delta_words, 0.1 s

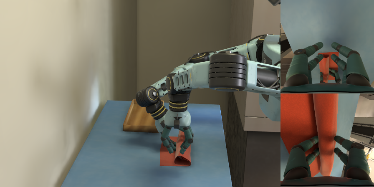R 159 724 1609, 59 80 -7, 80 -59 -10, 34, tips 19 -25 131, 19 25 131, -19 26 131, -19 -25 131. L 124 648 1407, 0 100 0, -99 0 13, 20, tips 18 18 131, 19 -18 131, -19 -18 131, -19 18 131. Base. Camera 754, 0 31 95, 100 0 0

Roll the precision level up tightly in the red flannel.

R left 18 up 10 away 3 tipaway 1 tipleft 10 open 9t500497500i500504500m500503500r500496500 L right 0 close 1t500500500i500500500m500500500r500500500 B500500500
